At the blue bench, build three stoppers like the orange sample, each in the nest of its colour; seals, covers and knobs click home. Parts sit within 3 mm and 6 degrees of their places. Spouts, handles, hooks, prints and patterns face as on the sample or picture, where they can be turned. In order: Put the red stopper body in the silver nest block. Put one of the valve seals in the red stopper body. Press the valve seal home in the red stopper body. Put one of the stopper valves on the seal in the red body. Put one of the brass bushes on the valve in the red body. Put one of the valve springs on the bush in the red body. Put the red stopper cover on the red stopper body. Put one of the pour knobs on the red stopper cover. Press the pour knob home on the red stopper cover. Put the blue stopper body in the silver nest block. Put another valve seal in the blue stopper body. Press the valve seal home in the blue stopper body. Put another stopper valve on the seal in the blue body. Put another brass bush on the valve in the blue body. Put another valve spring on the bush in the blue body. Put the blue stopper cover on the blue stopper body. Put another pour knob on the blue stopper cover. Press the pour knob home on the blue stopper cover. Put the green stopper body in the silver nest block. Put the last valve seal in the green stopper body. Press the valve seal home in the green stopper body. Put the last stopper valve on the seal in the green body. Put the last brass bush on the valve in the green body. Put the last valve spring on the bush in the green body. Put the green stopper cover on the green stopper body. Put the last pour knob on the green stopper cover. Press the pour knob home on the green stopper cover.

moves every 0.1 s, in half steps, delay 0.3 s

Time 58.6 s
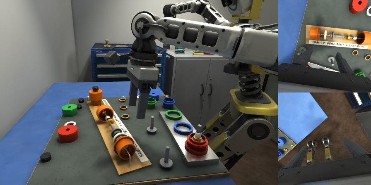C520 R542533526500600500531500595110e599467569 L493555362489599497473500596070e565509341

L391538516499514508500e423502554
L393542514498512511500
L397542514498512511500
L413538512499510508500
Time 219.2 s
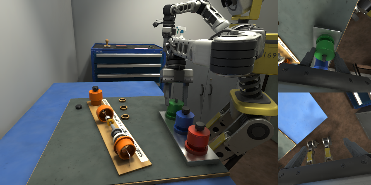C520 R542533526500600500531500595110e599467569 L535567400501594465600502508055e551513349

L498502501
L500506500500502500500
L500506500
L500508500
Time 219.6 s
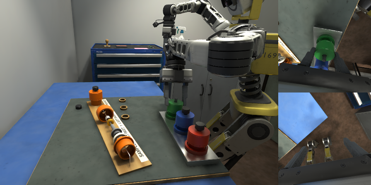C520 R542533526500600500531500595110e599467569 L535567401501593463600502508055e549513350

hold
L500506500
hold
hold
L500504500501502502500
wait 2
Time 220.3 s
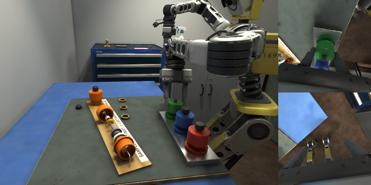C520 R542533526500600500531500595110e599467569 L535567401501593463600501507055e549513350

L497506500
hold
L496504498
L495504496
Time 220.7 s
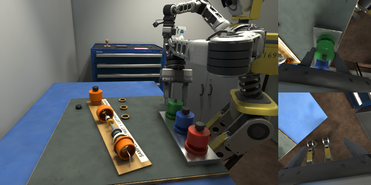C520 R542533526500600500531500595110e599467569 L535567401501593463600501506055e549513350

L493504497
L492504499
L490504500
L489504498
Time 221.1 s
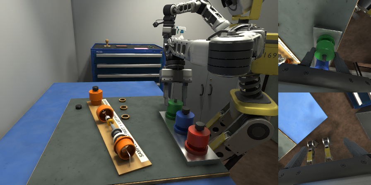C520 R542533526500600500531500595110e599467569 L535567401502593464600500506055e550513350

L490504500
L496504501
hold
hold
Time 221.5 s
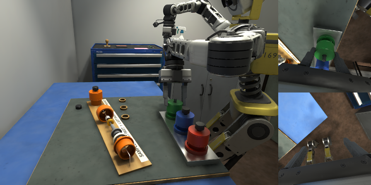C520 R542533526500600500531500595110e599467569 L534567401503593463600499506055e549513350

L497504500
hold
L494504502
L491506504
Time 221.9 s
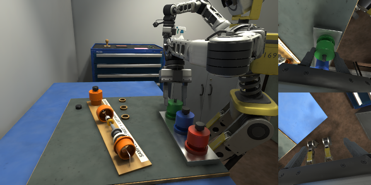C520 R542533526500600500531500595110e599467569 L535567401502593463600500506055e549513351

L488504504
L488504504
L487504506
L487504509502500506500
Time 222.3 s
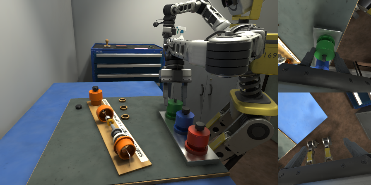C520 R542533526500600500531500595110e599467569 L534567401503593462600499506055e548513351

L492504506502500506500
L495502503501500504500
L500500503
L502498499502498503500
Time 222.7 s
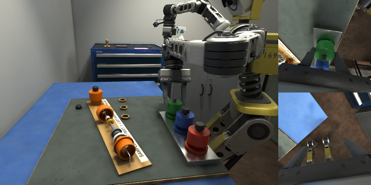C520 R542533526500600500531500595110e599467569 L534567401504592461600499507055e547513352

L503496498
L503498498
L502504499
L500506500
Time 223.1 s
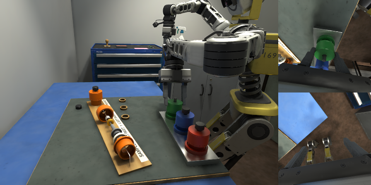C520 R542533526500600500531500595110e599467569 L535567401503592462600500508055e548513352

L500506500
hold
hold
L502506496500502500500
L503506490
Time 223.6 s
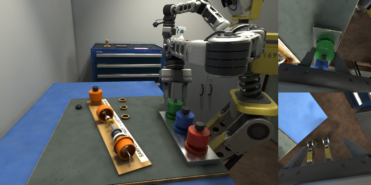C520 R542533526500600500531500595110e599467569 L535567401503592462600500508055e548513351

hold
L501504494
hold
L500506493
hold
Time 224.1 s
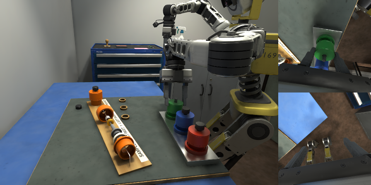C520 R542533526500600500531500595110e599467569 L535567401502593463600500507055e549513350

L499506496
L500506497
hold
L502504499
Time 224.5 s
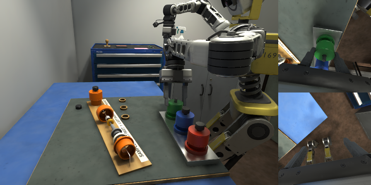C520 R542533526500600500531500595110e599467569 L535567400503593463600500507055e549513350

L503506500498500501500
L501506502
L504506502
L505506504
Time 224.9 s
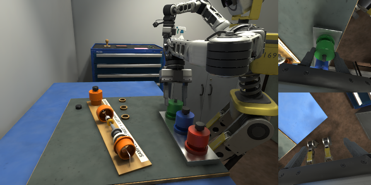C520 R542533526500600500531500595110e599467569 L535567401502593462600500507055e549513351

L506506505
L508506504
hold
L508506501
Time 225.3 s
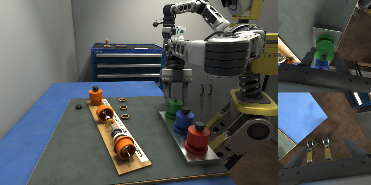C520 R542533526500600500531500595110e599467569 L535567401502592461600501507055e548513351

L511506502
L512506499
L513506498
L510506498
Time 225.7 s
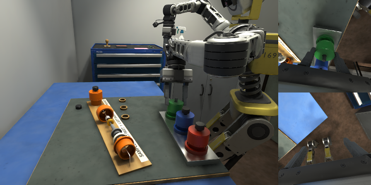C520 R542533526500600500531500595110e599467569 L535567401500592461600503507055e548514351

L507506495501502494500
L502506496500504493500
L500506497498506494500
L499506498
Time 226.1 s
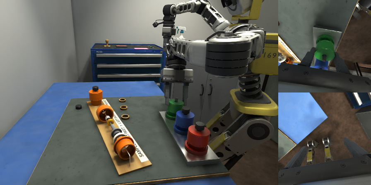C520 R542533526500600500531500595110e599467569 L535567401500593462600503506055e549513351

L499506498499502498500
L499504498
L500506497
hold
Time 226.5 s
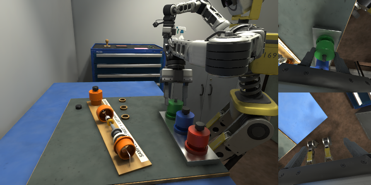C520 R542533526500600500531500595110e599467569 L535567401501593462600500504055e549513351

hold
L500504500
hold
L500506500
L499506498
hold
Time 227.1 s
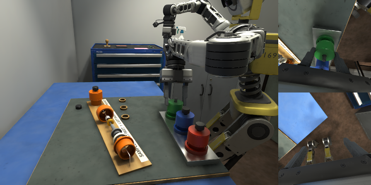C520 R542533526500600500531500595110e599467569 L535567401501592462600500504055e548514351

L498504497
L496504498
L496506498500502500500
hold
L496504498500500503500
L497504500500494503500
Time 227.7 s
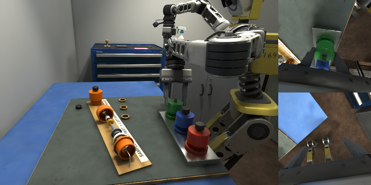C520 R542533526500600500531500595110e599467569 L535567401502593462600500504055e549513351

hold
L497506500
L497506500500504503500
L496504501500506503500
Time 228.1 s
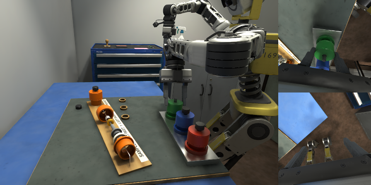C520 R542533526500600500531500595110e599467569 L535567401503593462600499505055e548514351

hold
L500506500501496502500
L500506500501492502500
L500504500501496502500
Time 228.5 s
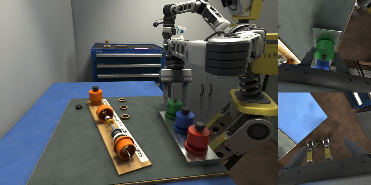C520 R542533526500600500531500595110e599467569 L535567401502592462600499503055e548514351

L498504501501504502500
L500506500501508502500
L500506500500504500500
L500504497500496500500
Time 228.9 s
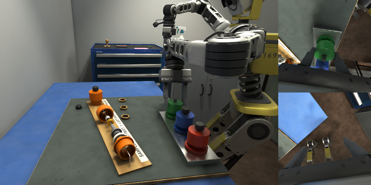C520 R542533526500600500531500595110e599467569 L535567401502592462600500505055e548514351

L500504497500494500500
hold
hold
L499504498500496500500
